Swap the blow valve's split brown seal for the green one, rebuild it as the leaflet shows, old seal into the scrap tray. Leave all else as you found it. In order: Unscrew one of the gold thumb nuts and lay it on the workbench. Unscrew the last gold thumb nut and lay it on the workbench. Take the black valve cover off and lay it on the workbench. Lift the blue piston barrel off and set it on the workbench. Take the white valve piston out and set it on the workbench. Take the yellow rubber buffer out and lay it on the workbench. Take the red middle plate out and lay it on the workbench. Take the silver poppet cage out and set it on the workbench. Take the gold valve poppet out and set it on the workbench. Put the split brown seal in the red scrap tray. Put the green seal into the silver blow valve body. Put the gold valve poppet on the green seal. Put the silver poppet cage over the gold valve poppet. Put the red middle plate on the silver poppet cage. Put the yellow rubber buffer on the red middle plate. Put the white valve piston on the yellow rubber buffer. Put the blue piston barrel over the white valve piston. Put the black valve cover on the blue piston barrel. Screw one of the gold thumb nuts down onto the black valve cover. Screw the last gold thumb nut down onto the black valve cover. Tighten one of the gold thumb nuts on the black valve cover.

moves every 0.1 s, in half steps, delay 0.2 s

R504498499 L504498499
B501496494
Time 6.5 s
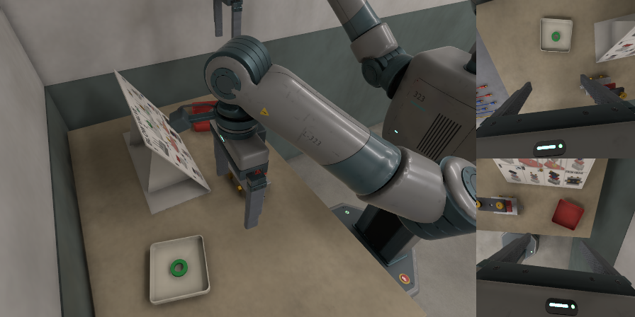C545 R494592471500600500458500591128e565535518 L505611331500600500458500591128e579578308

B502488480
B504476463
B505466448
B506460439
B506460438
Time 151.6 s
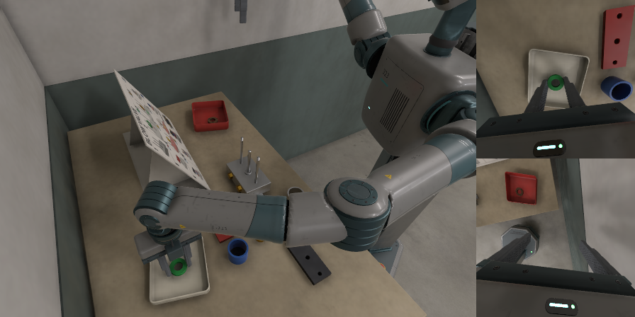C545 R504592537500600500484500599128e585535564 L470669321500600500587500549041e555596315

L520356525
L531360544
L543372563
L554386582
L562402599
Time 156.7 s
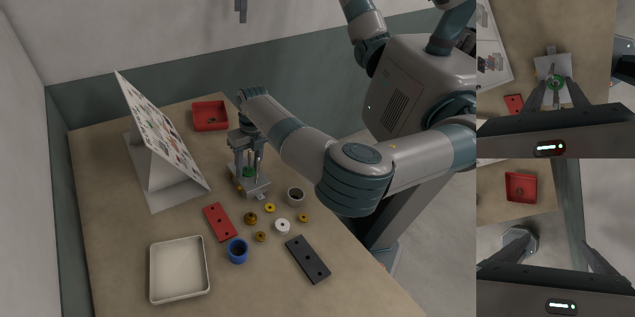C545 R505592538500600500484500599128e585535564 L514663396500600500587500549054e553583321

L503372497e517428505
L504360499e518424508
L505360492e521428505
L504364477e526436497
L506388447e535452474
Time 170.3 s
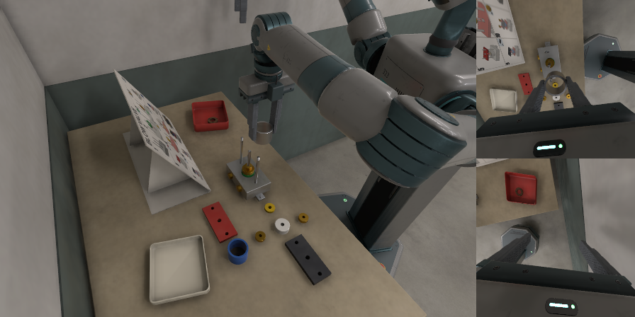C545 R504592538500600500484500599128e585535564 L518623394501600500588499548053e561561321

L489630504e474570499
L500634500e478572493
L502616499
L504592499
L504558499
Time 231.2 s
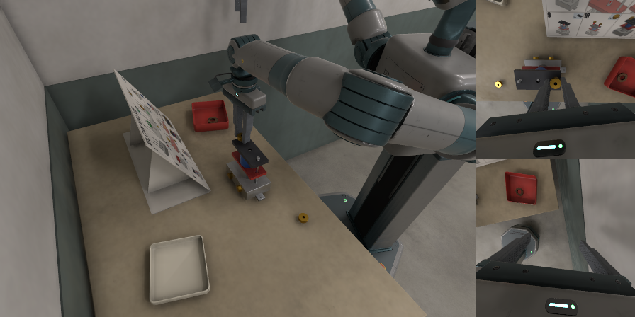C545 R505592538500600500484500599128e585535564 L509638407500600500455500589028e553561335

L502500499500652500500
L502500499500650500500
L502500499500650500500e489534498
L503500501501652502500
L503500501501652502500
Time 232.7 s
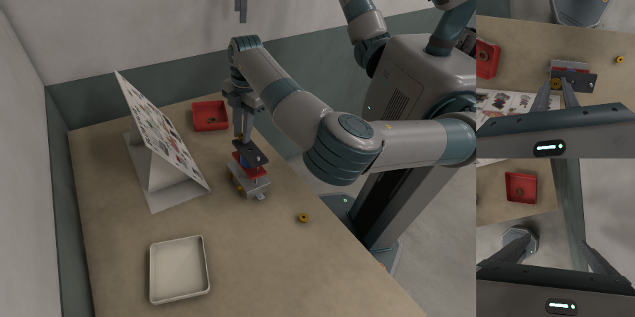C545 R505592538500600500484500599128e585535564 L508638407500600499552500415028e549579332

L503500501500652500500e493524505
L503500501500644500500
L503500501500606500500
L503500501500562500500
hold
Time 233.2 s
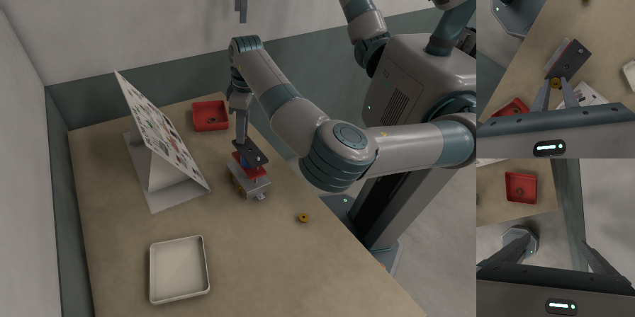C545 R505592538500600500484500599128e585535564 L508638407500600500457500410028e548583332

hold
hold
hold
L503500501500500500514
L503500501500500500510
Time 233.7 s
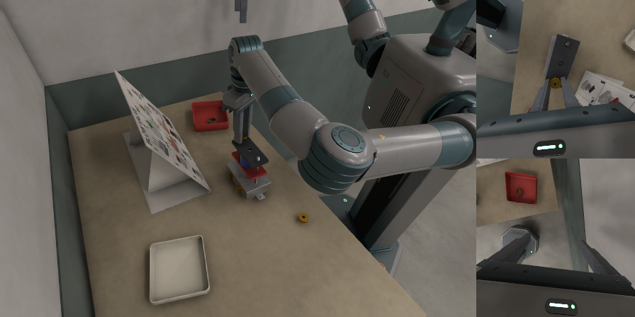C545 R505592538500600500484500599128e585535564 L508638407500600500441500419028e548584332

L504498499
hold
L503496497500492500500
L503498497500454500500e501492502
L502500499500410500500
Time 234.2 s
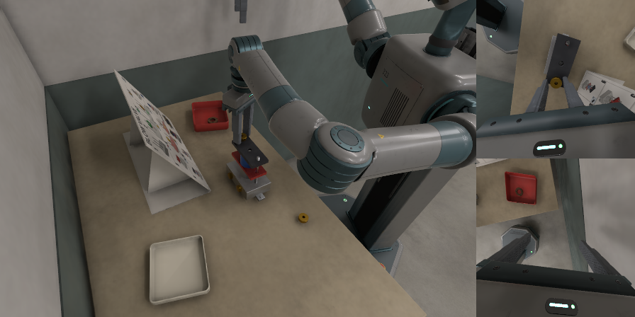C545 R505592538500600500484500599128e585535564 L508638407500600500441500419038e548584332

L502500499500376500500
L502498499500358500500e503484501
L503498497500352500500
L503498497500350500500e504478500
L503498497500350500500
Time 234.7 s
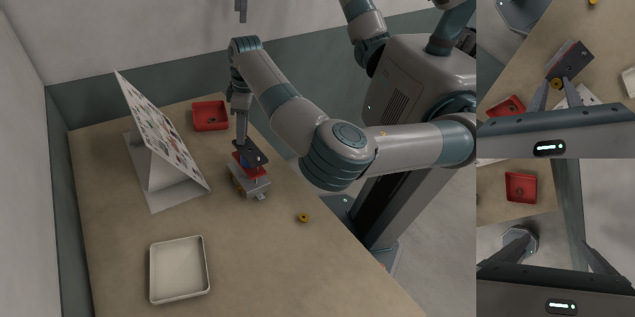C545 R505592538500600500484500599128e585535564 L508638407500600500502500400038e548581332

L502498499501348502500e505476502
L502496499501348502500
L504498499500348500500e506472504
L504498499500350500500
L503498497500350500500
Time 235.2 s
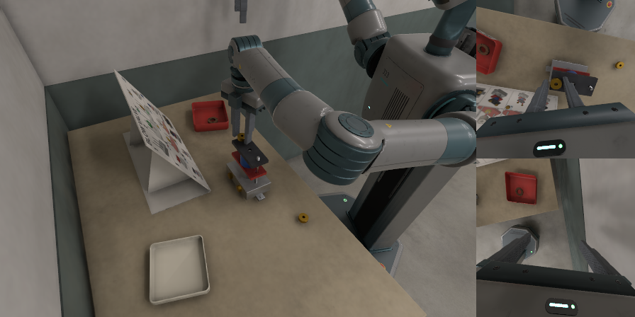C545 R505592538500600500484500599128e585535564 L508638407500600500586500450038e549576332

L504498499500350500500e506476504
L503498497502348499500
L501498497501348502500
L501498497500348500500e507472506
L504498499500350500500
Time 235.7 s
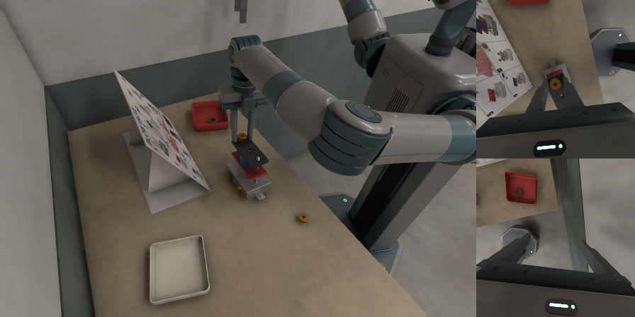C545 R505592538500600500484500599128e585535564 L508638407500600500593500538038e550572333

L504498499502350499500e508466510
L504498499500348500500
L501496497501348502500
L502496499501348502500e509466512
L504498499501350502500
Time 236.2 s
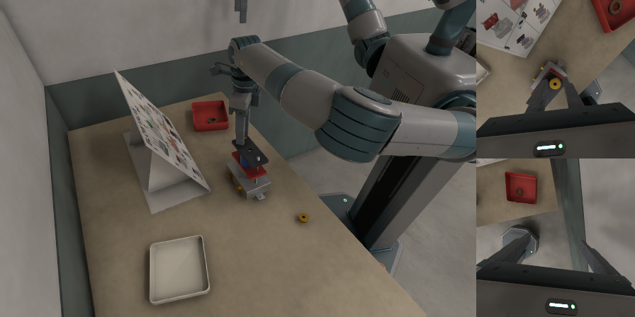C545 R505592538500600500484500599128e585535564 L509638407500600500516500599038e552565334

L504498499502350499500e512462515
L504498499502356499500
L501498497502394499500
L501498497500438500500
hold
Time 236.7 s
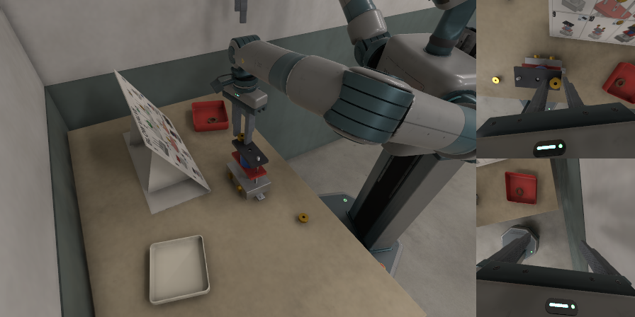C545 R505592538500600500484500599128e585535564 L509638407500600500419500559038e555557336

hold
hold
hold
L504498499501500502484
hold
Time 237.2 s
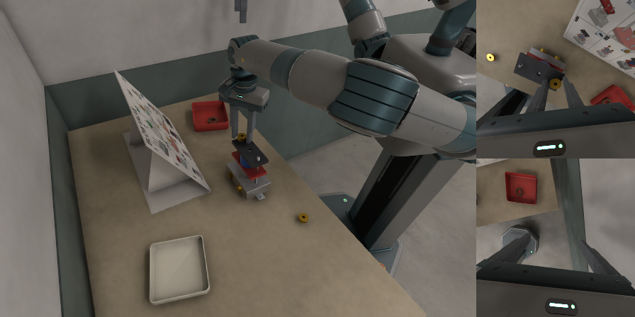C545 R505592538500600500484500599128e585535564 L508638407500600500410500543038e555556337

hold
hold
L502498499500508500493
L502498499500546500500
L502498499500590500500e489528493
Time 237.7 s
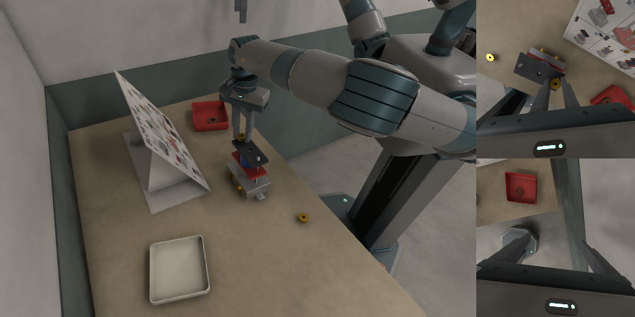C545 R504592538500600500484500599128e585535564 L508638407500600500410500544028e555556337

L502498499500624500504
L502498499500640500500
L502498499500648500500e486540490
L502498499500650500500
L502498499500652500500
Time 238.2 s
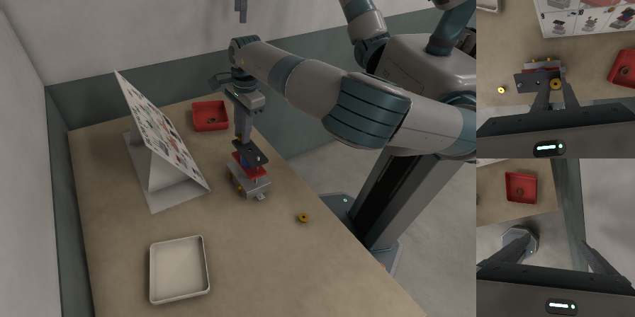C545 R505592538500600500484500599128e585535564 L509638407500600500464500593028e553562334

L502498499500650500500e488536496
L502498499500650500500
L502498499500650500500
L503498501500652500500e489532500
L503498501500652500500
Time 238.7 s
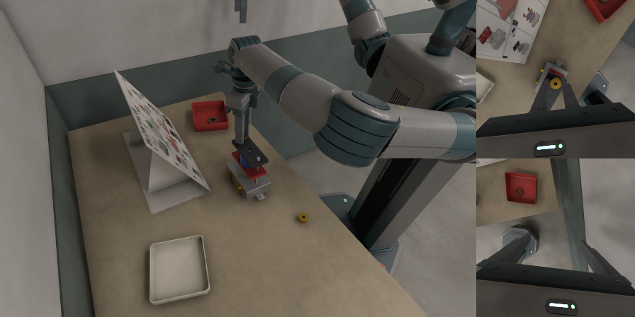C545 R505592538500600500484500599128e585535564 L509638407500600500560500580028e551569333

L503498501500652500500
L503498501500652500500e491532499
L503498501500652500500
L503498501500652500500e494524500
L503498501500652500500
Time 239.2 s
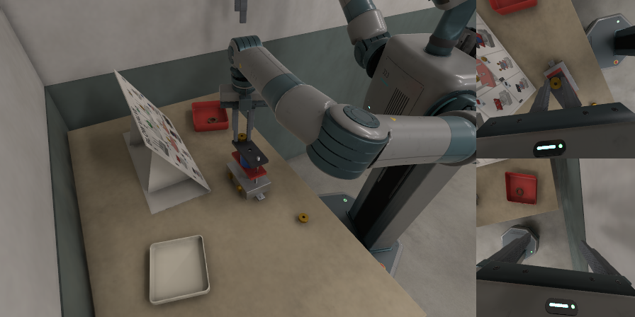C545 R504592538500600500484500599128e585535564 L508638407500600499600500500028e550574332

L503498501500652500500
L503498501500650500500e492526503
L503498501500650500500
L503498501500650500500
L503498501500652500500e493522505
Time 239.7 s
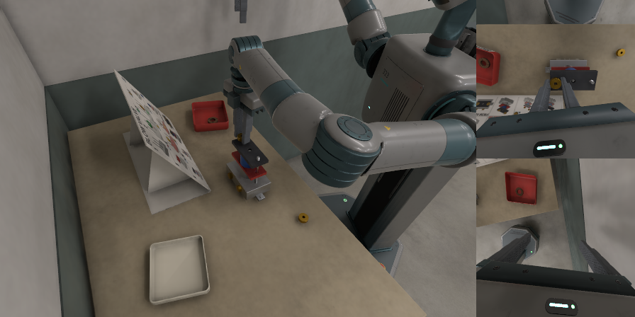C545 R505592538500600500484500599128e585535564 L508638407499600500544500410028e549579332

L503498501500652500500
L503498501500644500500
L503498501500606500500
L503498501500562500500
hold
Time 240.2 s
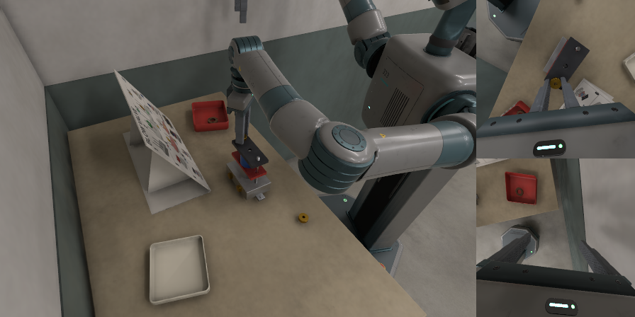C545 R505592538500600500484500599128e585535564 L508638407500600500451500413028e548584332

L503498501500510500500
hold
hold
hold
L503498501500500500514
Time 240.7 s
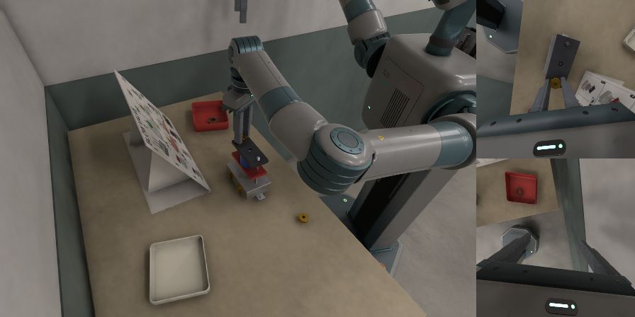C545 R505592538500600500484500599128e585535564 L508638407500600500441500420028e548584332

L503498501500498500510
hold
hold
L503498497500492500500
L503498497500456500500e501492502
L503498497500412500500
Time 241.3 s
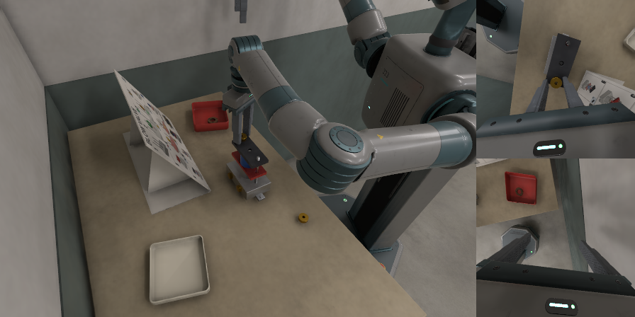C545 R505592538500600500484500599128e585535564 L508638407500600500441500419038e547584333

L504498499500376500500e504478500
L504500499500358500500
L501498497501352502500
L501498497501350502500
L503498497501348502500e504480500
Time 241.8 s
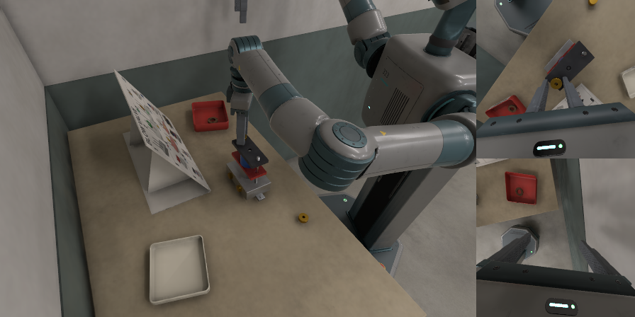C545 R505592538500600500484500599128e585535564 L508638407500600500502500400038e548581332

L504498499502348499500
L504496499502348499500e505474502
L502498499500350500500
L502498499500350500500
L502498499500350500500e506474504
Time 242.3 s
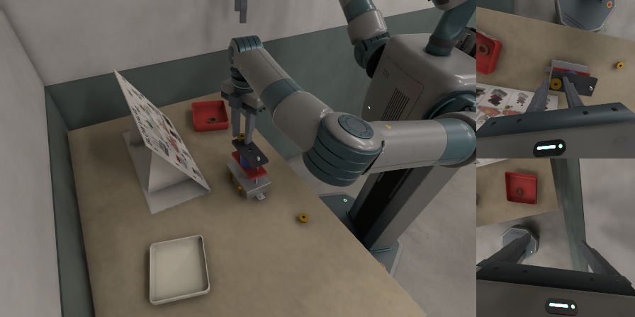C545 R505592538500600500484500599128e585535564 L508638407500600500586500450038e549576332

L503498497500348500500
L503498497500348500500
L504498499500348500500e507472506
L502498499501348502500
L504498499501350502500
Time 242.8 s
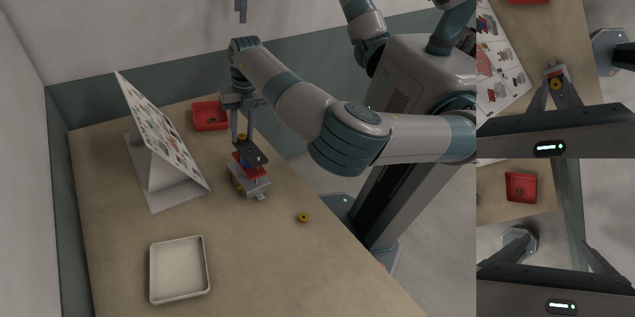C545 R505592538500600500484500599128e585535564 L508638407500600500593500538038e550572333

L504498499501350502500e507470508
L503498497502350499500
L501496497502348499500e508468510
L501498497502348499500
L501498497500348500500e511462513
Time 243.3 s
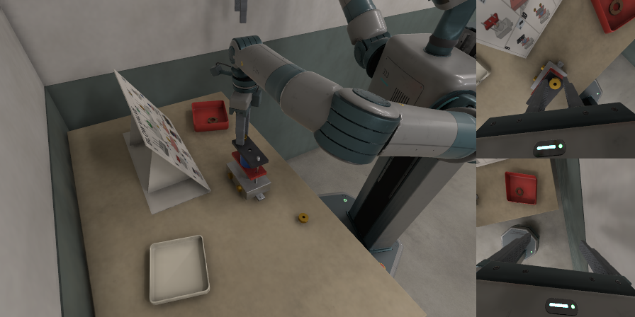C545 R505592538500600500484500599128e585535564 L509639407500600500506500600038e552565334

L504498499500350500500
L504496499501356502500
L504498499501394502500
hold
L502498499502474499500
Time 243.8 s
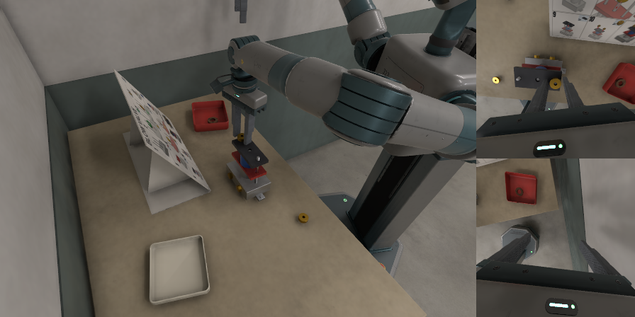C545 R505592538500600500484500599128e585535564 L508638407500600499419500559038e555558336

L501498497
hold
hold
hold
hold
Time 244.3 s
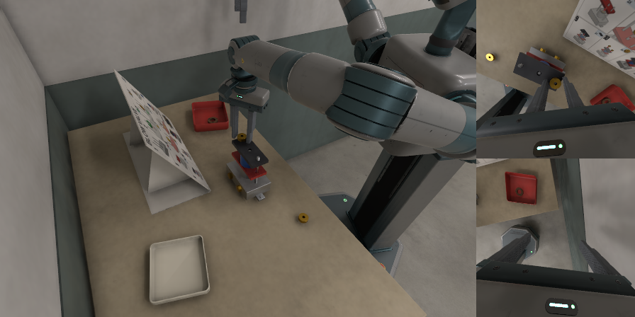C545 R505592538500600500484500599128e585535564 L508638407500600500410500543038e555557336

L503498497
L505498496
hold
hold
hold
hold
L502498499500500500484
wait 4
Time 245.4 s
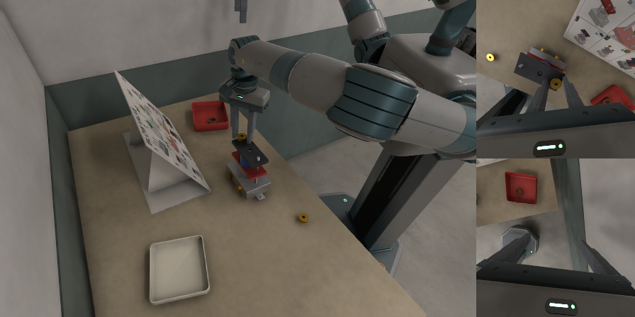C545 R505592538500600500484500599128e585535564 L509638407500600500410500543038e555557336

hold
hold
hold
L506498498501524502493e499500503
L506498498501568502504
L506498498500608500500
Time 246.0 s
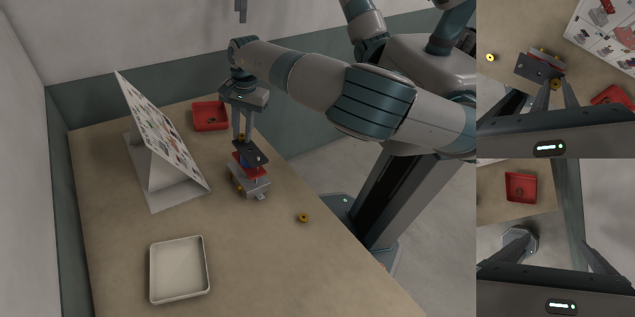C545 R504592538500600500484500599128e585535564 L508638407500600500410500544027e555557336

L504498499500636500500
L504498499500646500500e485540493
L504500499500650500500
L504500499500652500500
L504500499500652500500e488538496
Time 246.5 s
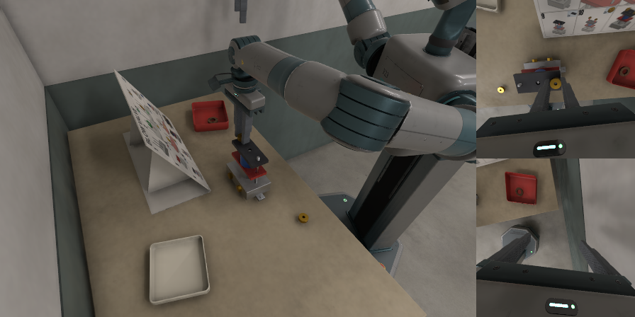C545 R504592538500600500484500599128e585535564 L508638407500600500464500593027e553563334

L504500499500652500500
L504500499498652501500
L504500499498650501500e487536500
L504500499498650501500
L504500499500652500500e490528502
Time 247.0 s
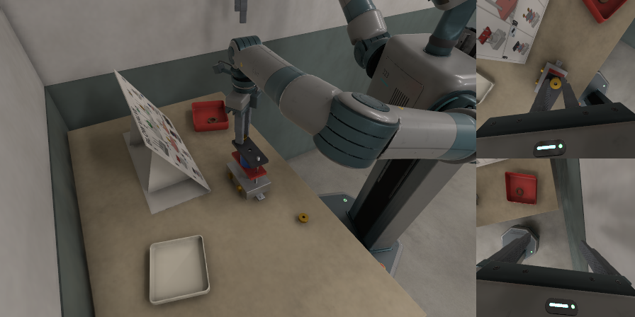C545 R505592538500600500484500599128e585535564 L508638407500600500561500579027e551570332

L504500499500652500500
L504500499500652500500
L504500499500652500500
L504500499500652500500e492530501
L504500499500652500500
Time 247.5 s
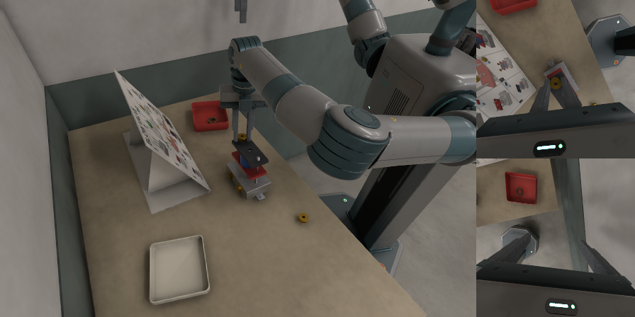C545 R505592538500600500484500599128e585535564 L508638407500600500599500490027e550576332

L504500499500650500500e493520505
L504500499500650500500
L504500499500650500500
L504500499500652500500
L504500499500652500500e493522505
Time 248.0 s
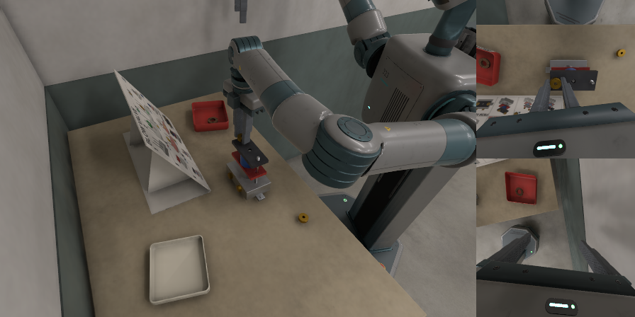C545 R505592538500600500484500599128e585535564 L508638407500600500544500410027e549580332

L504500499500652500500
L504500499500628500500
L504500499500584500500
hold
hold
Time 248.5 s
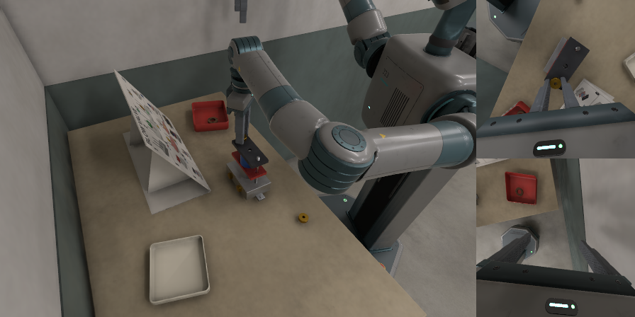C545 R505592538500600500484500599128e585535564 L508639407500600500451500413027e548584332

hold
hold
hold
L504500499500500500514
L504498499500500500511
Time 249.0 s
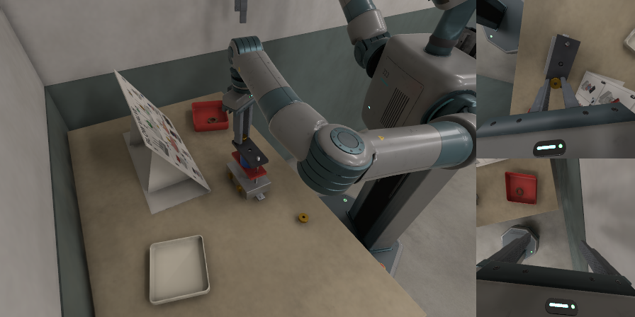C545 R505592538500600500484500599128e585535564 L508639407500600500441500419027e548584332

hold
hold
L502496499500476500500
L502498499500432500500e503486501
L504500499500390500500
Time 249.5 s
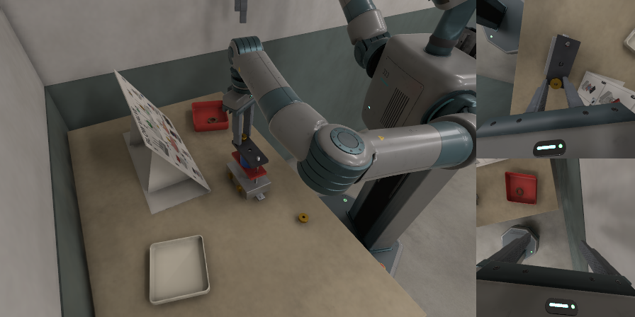C545 R505592538500600500484500599128e585535564 L509639407500600500441500419038e548584332

L503500497500364500500
L503498497501354502500
L501498497501352502500e503482501
L502498499500350500500
L502498499500350500500
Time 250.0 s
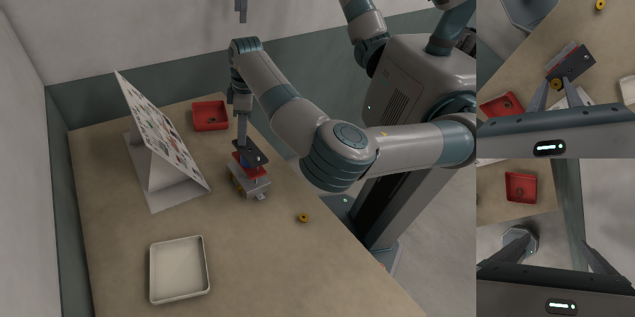C545 R505592538500600500484500599128e585535564 L509639407500600500513500401038e548581332

L504498499500348500500e504476505
L503498497500348500500
L503498497500348500500
L504498499500350500500e504478505
L502498499500350500500
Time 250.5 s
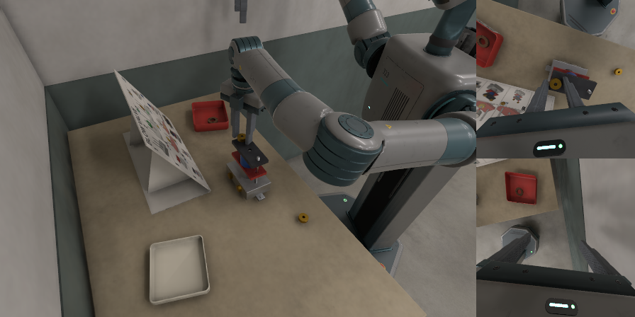C545 R505592538500600500484500599128e585535564 L509639407500600500591500459038e549576332

L502498499500350500500e505474507
L504498499500348500500
L503496497501348502500e507470506
L503498497501348502500
L503498497503350501500e508468505
